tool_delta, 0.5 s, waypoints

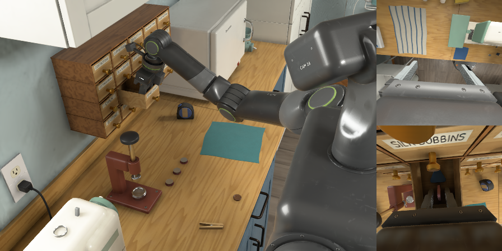R -175 657 1084, -31 94 14, 41 0 91, 28. L -401 397 21, 0 100 0, 40 0 91, 110. Camera 925, -2 59 81, 100 4 0

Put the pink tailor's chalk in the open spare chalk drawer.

R510500433501514500500 L500500500500500500500
